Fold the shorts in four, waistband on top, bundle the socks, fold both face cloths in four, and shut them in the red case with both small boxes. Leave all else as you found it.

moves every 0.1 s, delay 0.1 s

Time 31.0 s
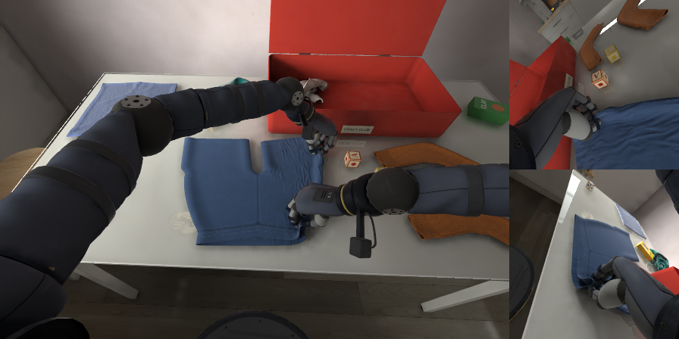C552 R528628306499600501410499545001t516544621i521559624m504561624r488558622l472561609e622550276 L544628363500600501402500480002t516458622i521442624m504441624r488443622l472442609e455565318 E506552

Rt504527484i499482493m501492497 Lt503473485i499517493m500507497r500502500l501501500
Rt504529483i499480492m501491497r500499500 L500504500t504472484i499519492m500508497
Rt505529482l500499500 Lt504470482i499520491m501508497l500501500
Rt505529482i500479491m500490496r500499500 Li499521491m501509497l500501500
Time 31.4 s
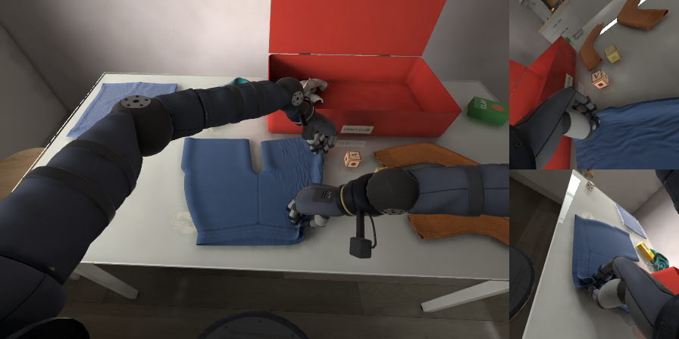C552 R528628306499600501410499545000t516545621i520560624m504561624r488557622l472560609e622550276 L544629363501600501402501480000t516456621i520442625m504442624r488445622l473443609e455565318 E506552

Rt505530482r500498500l500498500 Lt504470482r500501499l500502500
L499504500i498522490m500509496r500502500
Rm501489496 Lt505470482i500523490m500510495r500502500l500502500
Lt506470482
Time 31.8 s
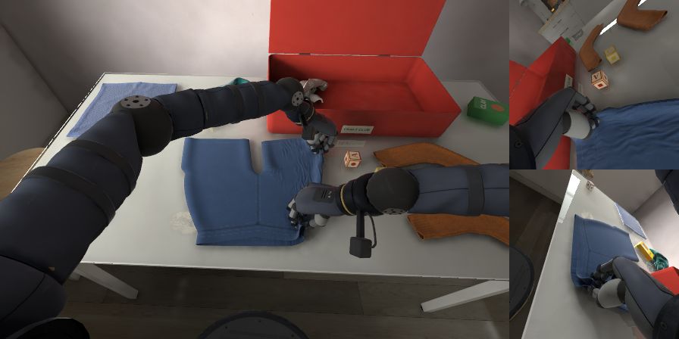C552 R528628307499600501411499545000t517546621i523560625m504561624r488556622l472558609e622550276 L544628363501600501402501480000t515455621i519442625m504443624r488446622l472444609e455565318 E506552

hold
Ri496478491 Lt505470482r500501500
L499504500i498524490
hold
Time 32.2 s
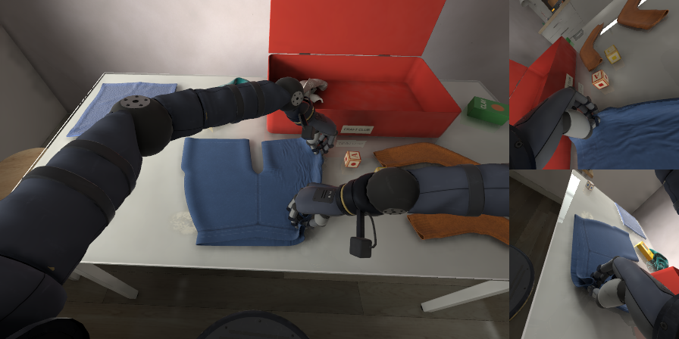C552 R528628306499600501411499545000t517546621i521560625m505560625r488555622l472557609e622550276 L544628363501600501402501480000t517454621i521442625m504446623r488447622l472445609e455565318 E506552

Rt504531481 Lt504469481i498524489m501508497l500501500
Rr500499500l501499500 Li496524489r500501500
Ri500477490
Li498525489l500501500
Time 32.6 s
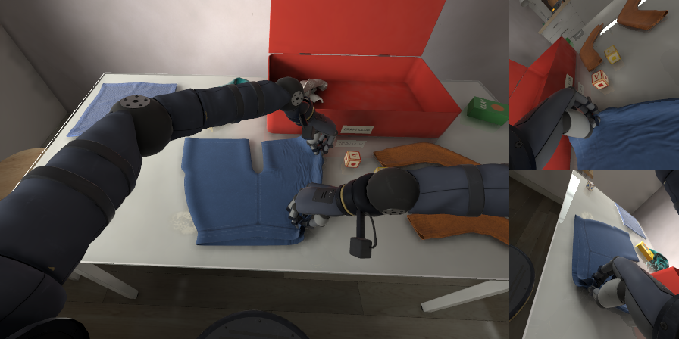C552 R528628306499600501410499545000t516546621i520560625m505560625r488555622l472557609e622550276 L544628363501600501402501480000t517454621i523442626m505447623r488448622l472446609e455565318 E506552

Lm500508496r500501500
Lt503468480
Li498525488l500501500
hold
R501502500 L499503501i498526488
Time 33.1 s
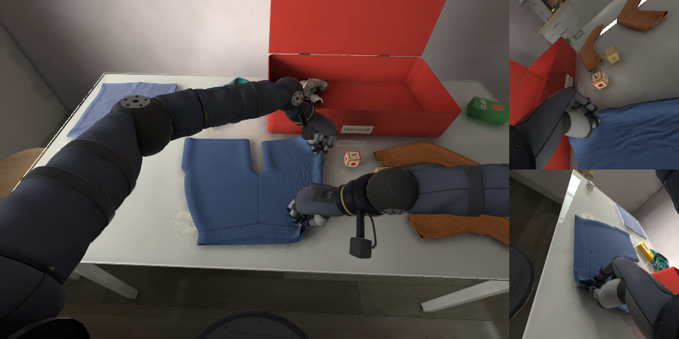C552 R528628306499600501410499544000t514546621i516560625m504560625r488554622l473556609e622550276 L544628363501600501402501480000t516454621i521442626m505447623r488449622l472447609e455565319 E506552

R501500500 L499500500m500508496
R501497500m500489495 L499495501
R500494500 L498490501500500500500t504467480r500501500
R498492500500500499500 L498485500
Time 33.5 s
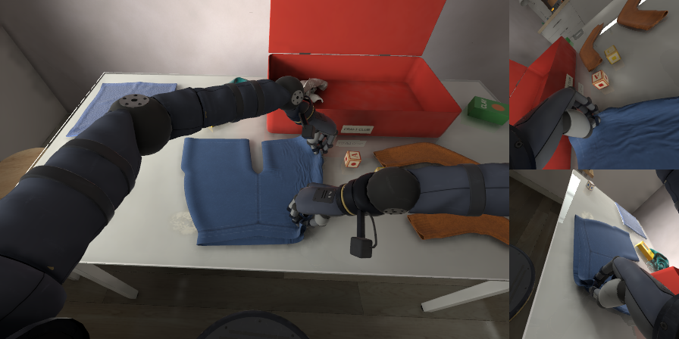C552 R528628306500600500411500545000t514546621i516560625m504560625r488554622l473556609e622550276 L544627363500600500402500480000t517454621i522442626m504447623r488449622l472448609e454564318 E506552

R497490500 L497483500500500499500
R496488500 L495481500
R496487500 L493479500500501499500
R495487499500501499500 L493478500
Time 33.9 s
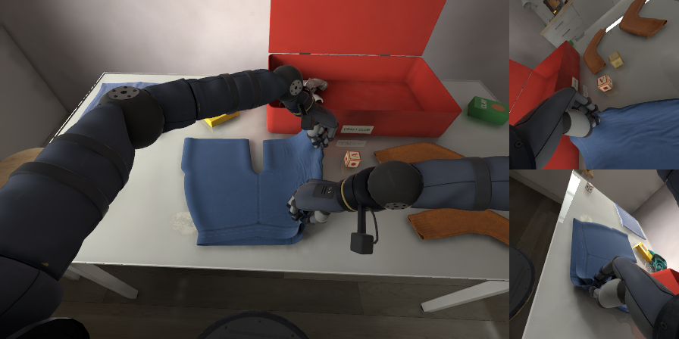C552 R528624306501600500411501545000t513546621i516560625m503559625r488554622l473556609e621547276 L543622363501600500402501480000t517454622i522442626m504447623r488450622l472448609e451561319 E506552

R494487499 L491479500500501498500e487488502
R492487500 L488480500500501497500
R491487501500501499500 L485481500500501497500
R490488500 L483482500500501498500
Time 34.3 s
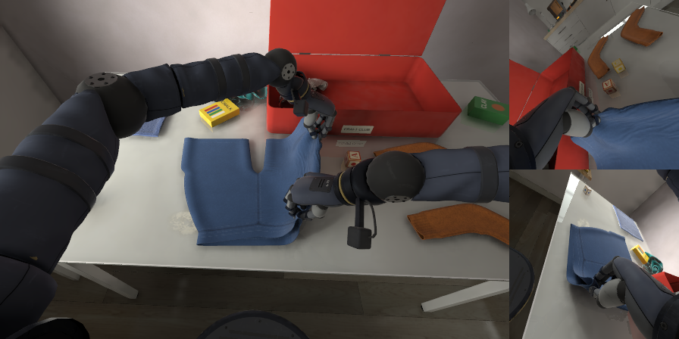C552 R525619306501600500411501545000t513546621i516560625m503559625r488554622l473556609e620544278 L540612363503600501402504482000t517454622i522442626m504447623r488450622l472448609e445556320 E506552

R489489500500501499500 L482483500500501498500
R488491500500501499500 L482484500500501497500
R488491500500501498500 L481485500500501496500
R487491500500501498500 L480487501500501496500
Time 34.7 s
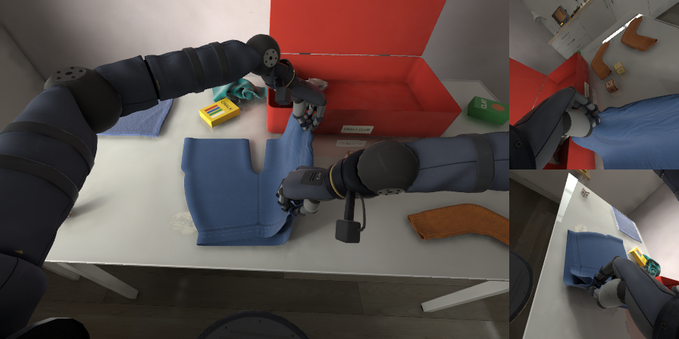C552 R521614306503600500412502547000t513546621i516560625m503559625r488554622l473556609e616542282 L533605363507600501402507483000t517454622i522442626m504447623r488450622l472448609e436554320 E506552

R487492500 L479488500500502497500
R486493500500501499500 L478489500500502497500e478498496
R486494500500501498500 L478490500500502496500e477498495
R486495500500501498500e483491513 L477492500500501496500e476502495
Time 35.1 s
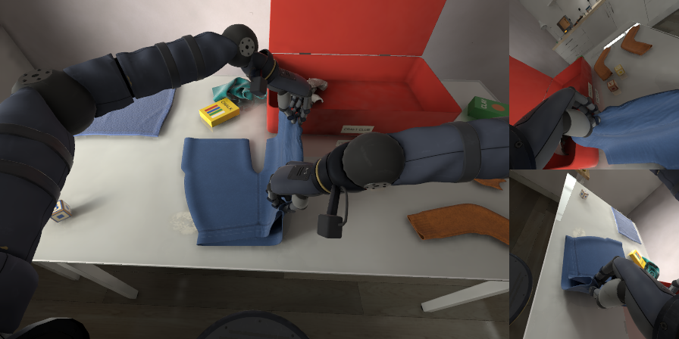C552 R515610306505600500412505548000t513546621i516560625m503559625r488554622l473556609e611539287 L523599363513599501402513485000t517454622i522442626m504447623r488450622l472448609e427554318 E506552

R486495500500501498500 L476493500500501496500e477505493
R486495500500501499500 L476494501500502496500e479505493
R485496500500502499500 L477495500500502496500
R485497500500502498500 L477495500500502496500
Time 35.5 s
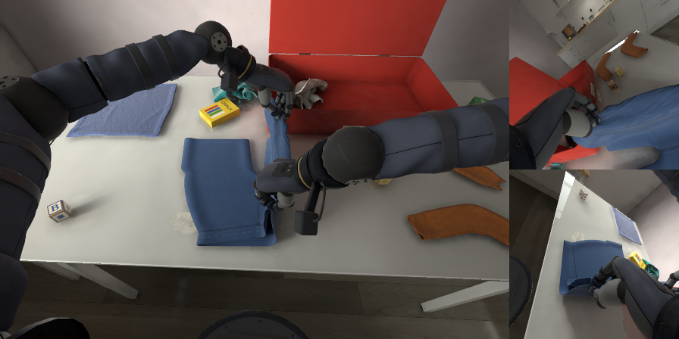C552 R510608306508600500413507549000t513546621i516560625m503559625r488554622l473556609e604536292 L515596363518598501403518487000t517454622i522442626m504447623r488450622l472448609e417556315 E506552

R485497500500501498500 L476496500500502496500
R485498500500501498500 L475498500500502496500
R485499500 L475499500500501496500
R485500500501501499500 L476501500500502496500
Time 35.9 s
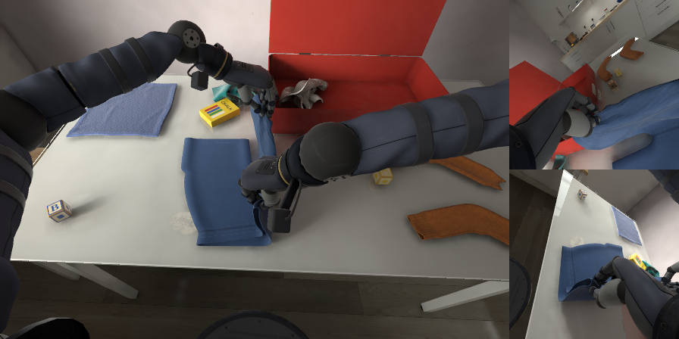C552 R503607306511599500415510551000t513546621i516560625m503559625r488555622l473556609e597535296 L503594363525597501404525490000t517453622i522442626m504447623r488450622l472448609e408559311 E506552

R485501500500501498500 L476501500500502496500
R485501500500502498500 L476502501501502496500
R485501500500502498500 L475503500500502496500e484505489
R485501499 L476503500500502496500
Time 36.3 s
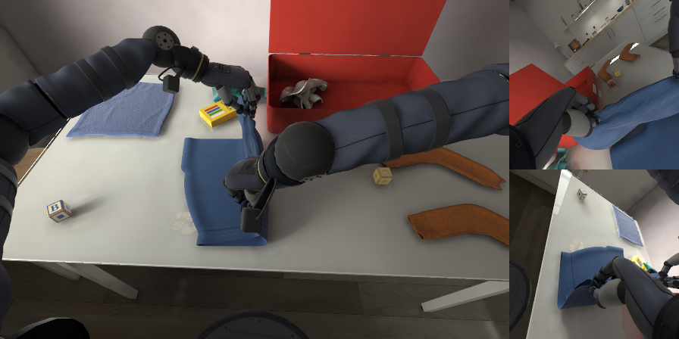C552 R497607306513599500416512553000t513546621i516560625m503559625r488555622l473556609e589535300 L493594363531595501405531493000t517453622i522441626m504447623r488450622l472448609e401563307 E506552

R485502499500501498500 L477504500500501496500
R486503499 L477505500500501496500
R486504500500501499500 L477507501500502496500
R487505500501501499500 L479508501500502496500
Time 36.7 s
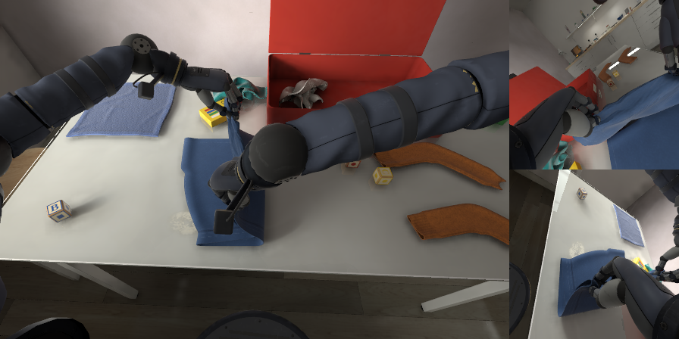C552 R490608306516599499417514554000t513546621i516560625m503559625r488555622l473557609e580534303 L483596363537593501407537495000t517453622i522441627m504447623r488450622l472448609e395565302 E506552

R489505500501501498500 L482508500500501497500
R491504500500501499500 L485507500501501498500
R493504500500501499500 L488507500501501498500
R495503500 L491505501
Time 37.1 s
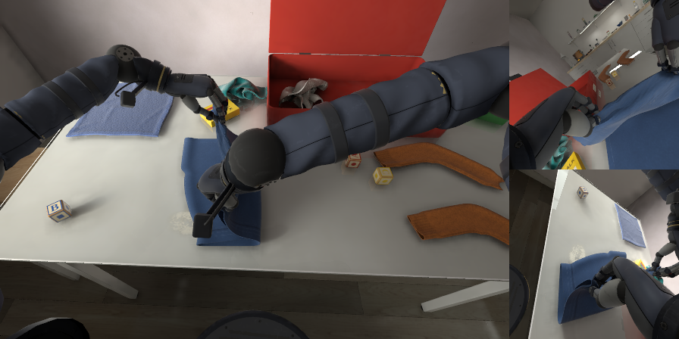C552 R485610306518598500418515555000t513546621i516560625m503559625r488555622l473557609e574535305 L476599363541591500409541497000t517453622i522441627m504447623r488450622l472448609e392569299 E506552

R497502499 L494503500500500499500
R498501499 L497502500
hold
L500500500
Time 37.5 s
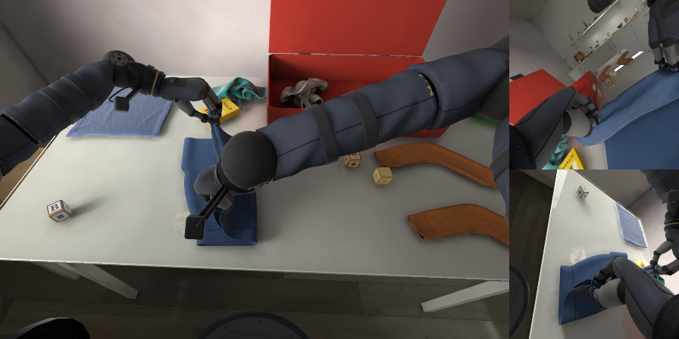C552 R484611306518598500418515556000t513546621i516560625m503559625r488556622l473557609e572536306 L473601363543590501410543497000t517453622i522441627m504447623r488450622l472448609e391570298 E506552

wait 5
R499501500 L498501500
R498501500 L496502500
R497502500500501500500 L494504500500501499500e498499498
R496503500 L493505500
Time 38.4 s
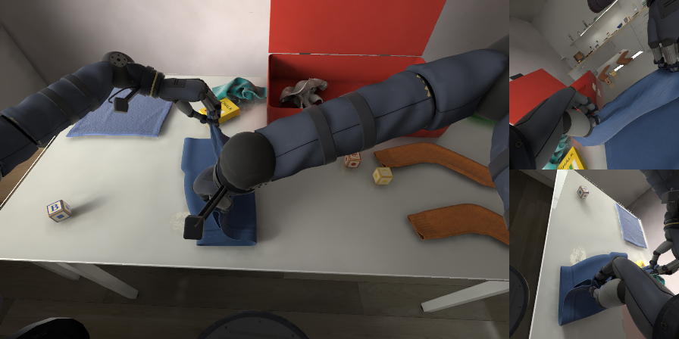C552 R483611306518598500418515556000t513546621i516560625m503559625r488556622l473557609e571536306 L472602363543590500410543497000t517453622i522441627m504447623r488450622l472448609e391570297 E506552

R495504499 L491507500500500499500
R494504499500501499500 L489509500500500499500
R492506499 L487510500500501498500
R492507499 L486512500500501498500
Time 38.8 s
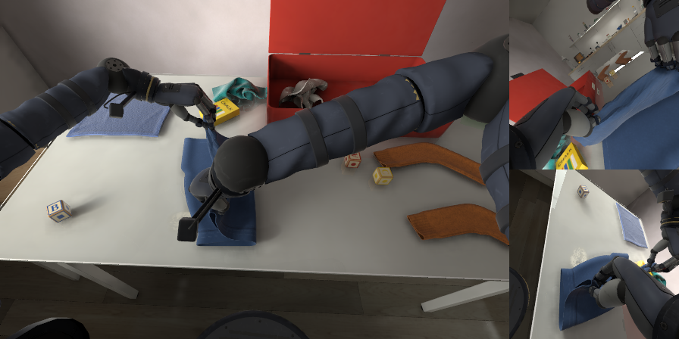C552 R481613306519598500419516557000t513546621i516560625m503559625r488556622l473557609e568537307 L468605363544590500410544498000t517453622i522441627m504447623r488450622l472448609e390571296 E506552

R493508499 L486514500500501498500
R493508499500501499500 L488514500
R493509499 L489514500500501498500
R494510499 L489515500
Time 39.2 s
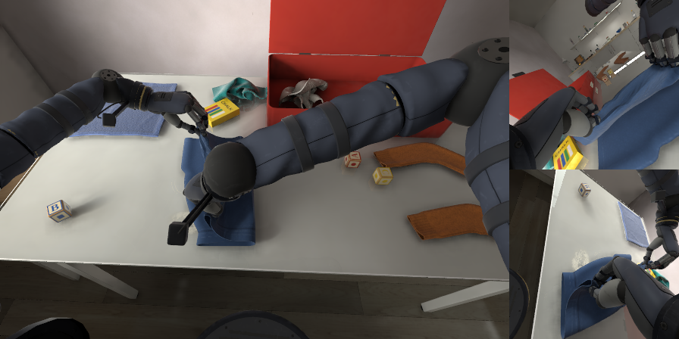C552 R478616306520598499420517557000t513546621i516560625m503559625r487557622l473557609e564539307 L463610363547588499412547499000t517453622i522441627m504447623r488450622l472448609e389574294 E506552

R495510499 L490516500
R495510499 L492516500501500499500
R496510499500501500500 L493515500
R496510499 L493514500500501499500
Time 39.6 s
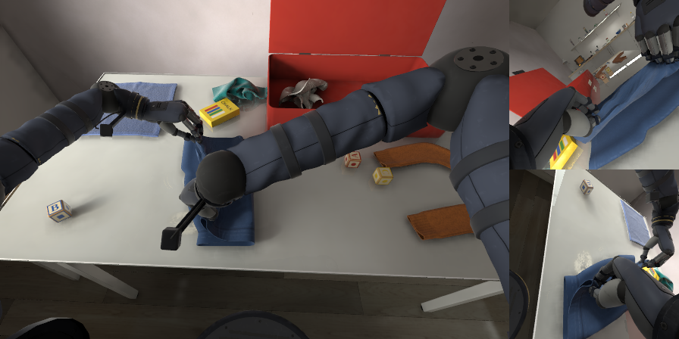C552 R476619306520598499420517558000t513546621i516560625m503559625r487557623l473557609e561542308 L459616363548588499412548500000t517453622i522441627m504447623r488450622l472448609e390577293 E506552

R497508499 L495511500e502501501
R498507499 L497509500
R499505499 L498506500
R500504499 L498505500
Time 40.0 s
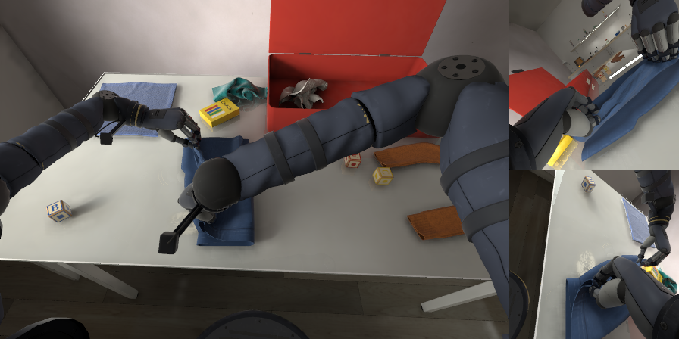C552 R474623306521598499420517558000t513546621i516560625m503559625r487557623l473557609e559545308 L457622362550587499413550501000t517453622i522441627m504447623r488450622l472448609e390579293 E506552

R500502499
Rr501492497
L501499501
hold
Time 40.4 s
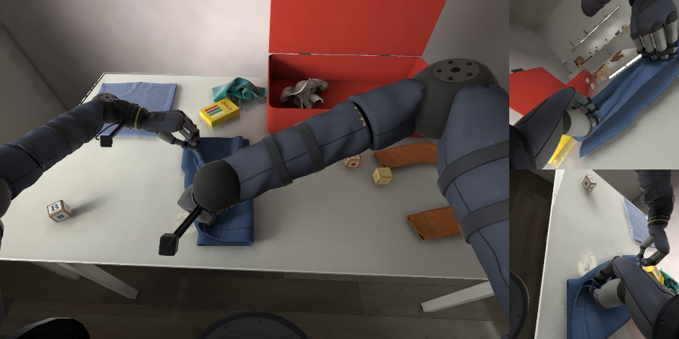C552 R474625306520598499420517558000t513546621i516560625m503559625r488556622l473557609e558545308 L456624362550587499413550501000t517453622i522441627m504447623r488450622l472448609e390579293 E506552

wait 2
R501500498 L502500501
R502500498500500499500 L504500501
R503500498 L505500501
R503500498 L506500501501499499500m501508496
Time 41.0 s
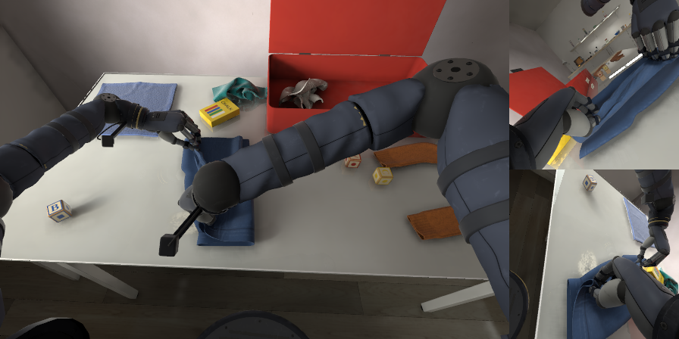C552 R474625306521598500420517558000t513546621i516560625m503559625r488556622l473557609e558545308 L457624363550587499413550501000t517453622i522441627m504447623r488450622l472448609e391580293 E506552

R503501498 L506500501
L505500501
hold
hold
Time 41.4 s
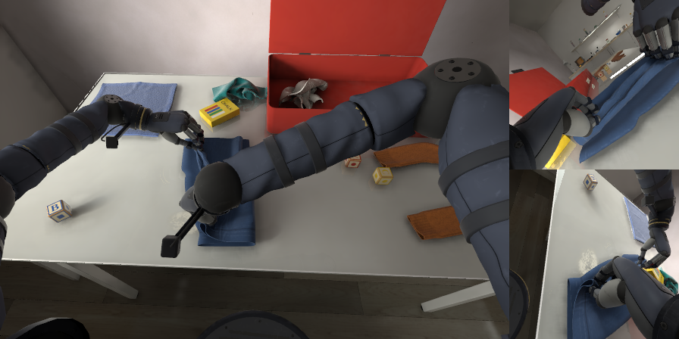C552 R475625306521598500420518558000t513546621i516560625m503559625r488555622l473557609e559545308 L459624363550586500414550501000t518453622i523441627m504447623r488450622l472448609e391580293 E506552

hold
Rt506527484i504479491m501492496r500496498l499501500 Lt503473483i497524489m500506497r500498500l500499500
Rt504508495i504490496m501500498r500505499l499508500 Lt500492495i498509495m500496500r500491500l499491501
Rt501485502i503507500m501510500r500514500l498512500 Lt498517502i499493498m500485501r500479501l499483500
Rt499476504i499513501m500512501r501511499l500514500 Lt498526503i499487499m500485502r500485500l500484500
